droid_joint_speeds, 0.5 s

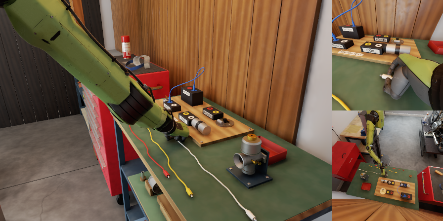R joints -4 39 58 -25 106, 422 -577 -4, 51 9 -85, 14 -99 -1, 0, tips 18 37 105, 20 59 107, 6 44 64, -10 41 57. Torso joints 881. Base. Camera -503 -344 518, 90 -20 -38, -23 -97 -3

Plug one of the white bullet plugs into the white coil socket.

[0.10, 0.05, 0.14, 0.09, -0.12, 1.00, -0.002, -0.012, 0.007, -0.004, 0.010, 0.005, 0.000, 0.002, -0.002, 0.000, 0.002, -0.001, 0.000, 0.000, 0.000, 0.000]
